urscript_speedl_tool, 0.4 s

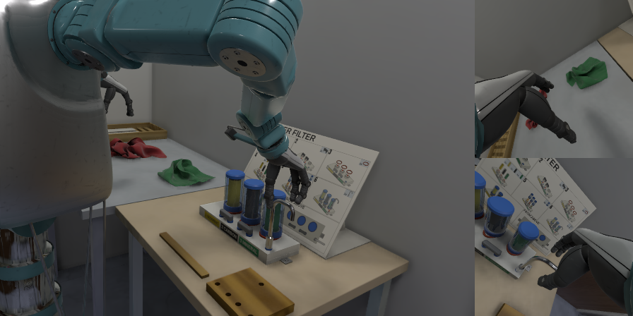R 125 310 766, 0 100 0, 81 0 59, 60, tips 15 10 125, 21 84 126, 4 84 125. L -395 234 1243, 0 100 0, -55 0 -84, 96, tips 15 12 123, 21 -106 124, 4 -106 125. Base. Camera 480, 2 28 96, 100 -7 0

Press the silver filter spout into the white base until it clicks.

speedl(in_tool([-0.010, -0.021, -0.094, 0.00, 0.00, 0.00]), a=5) # right
rq_move(97) # right
set_thumb([0.000, 0.000, 0.000]) # right
set_index([0.000, 0.000, 0.000]) # right
set_middle([0.000, 0.000, 0.000]) # right
speedl(in_tool([0.000, 0.000, 0.000, 0.00, 0.00, 0.00]), a=5) # left
rq_move(0) # left
set_thumb([0.000, 0.000, 0.000]) # left
set_index([0.000, 0.000, 0.000]) # left
set_middle([0.000, 0.000, 0.000]) # left
set_base([0.000, 0.000, 0.000])
